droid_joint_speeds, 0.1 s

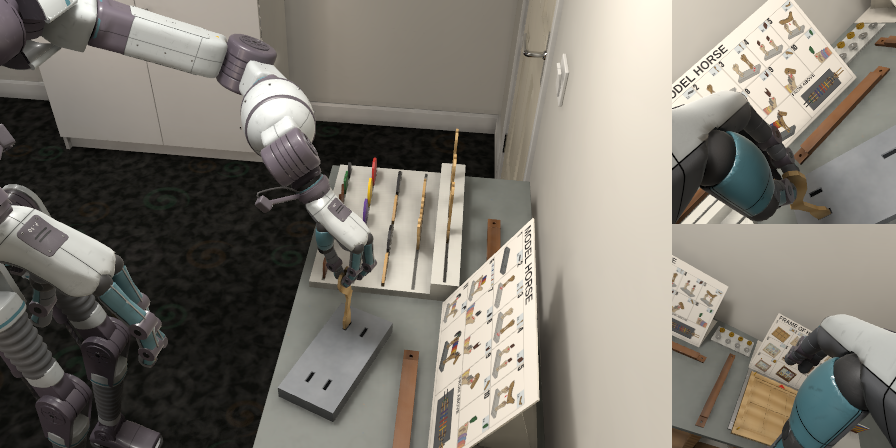R joints 79 78 -41 110 78 -86 28, 600 -479 532, 0 0 -100, 100 0 0, 119, tips 21 -14 152, 30 130 154, 6 130 155. L joints 67 34 -67 101 35 -73 52, 730 39 166, 2 -1 -100, -98 19 -2, 0, tips 21 -47 152, 33 -66 154, 8 -67 153. Torso joints 558. Base. Camera 1032 -919 1152, -24 72 -65, 95 30 -2

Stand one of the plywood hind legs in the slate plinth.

[0.00, 0.00, 0.00, 0.00, 0.00, 0.00, 0.00, 0.00, 0.000, 0.000, 0.000, 0.000, 0.000, 0.000, 0.000, 0.000, 0.000, -0.03, 0.00, -0.01, -0.02, -0.03, 0.03, 0.00, 1.00, 0.000, 0.000, 0.000, 0.000, 0.000, 0.000, 0.000, 0.000, 0.000, 0.000, 0.000, 0.000, 0.00]
